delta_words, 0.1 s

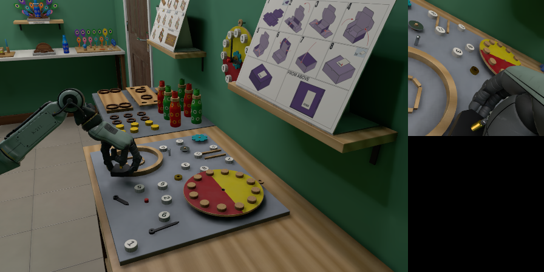R -262 538 928, 0 100 0, 100 0 -7, 51, tips 20 20 149, 31 90 150, 9 90 150, -13 50 68. Base. Camera 610, 1 42 91, 100 -2 0

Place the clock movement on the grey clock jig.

R right 4 up 14 away 29 ccw 6 close 15t501515498i498491499m500492499r500500500
